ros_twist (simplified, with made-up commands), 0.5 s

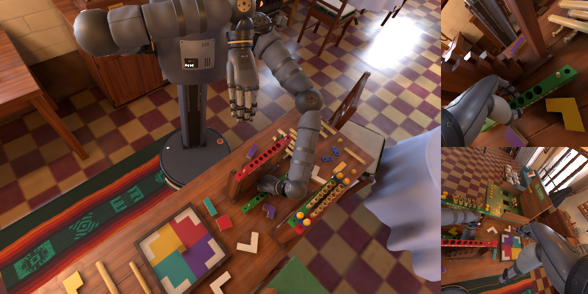R 434 78 1265, 0 0 -100, 100 0 0, 96, tips 15 -12 123, 21 106 124, 4 106 125, -13 107 122, -28 104 102. L 534 240 788, 9 4 -99, 89 44 10, 21, tips 15 -27 124, 24 -64 125, 6 -64 125, -10 -40 63, -21 -39 57. Base. Camera 849 -106 1730, -51 17 -84, 20 98 8

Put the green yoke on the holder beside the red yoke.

right_twist: {linear: {x: 0.000, y: 0.000, z: 0.000}, angular: {x: 0.00, y: 0.00, z: 0.00}}
right_gripper: {position: 0.096}
right_thumb: {thumb_x: 0.000, thumb_y: 0.000, thumb_z: 0.000}
right_index: {index_x: 0.000, index_y: 0.000, index_z: 0.000}
right_middle: {middle_x: 0.000, middle_y: 0.000, middle_z: 0.000}
right_ring: {ring_x: 0.000, ring_y: 0.000, ring_z: 0.000}
right_little: {little_x: 0.000, little_y: 0.000, little_z: 0.000}
left_twist: {linear: {x: 0.006, y: 0.004, z: 0.061}, angular: {x: 0.00, y: 0.00, z: 0.00}}
left_gripper: {position: 0.006}
left_thumb: {thumb_x: 0.000, thumb_y: 0.000, thumb_z: 0.000}
left_index: {index_x: 0.000, index_y: 0.000, index_z: 0.000}
left_middle: {middle_x: 0.000, middle_y: 0.000, middle_z: 0.000}
left_ring: {ring_x: 0.000, ring_y: -0.001, ring_z: -0.009}
left_little: {little_x: -0.001, little_y: 0.000, little_z: -0.006}
cmd_vel: {linear: {x: 0.000, y: 0.000}, angular: {z: 0.000}}
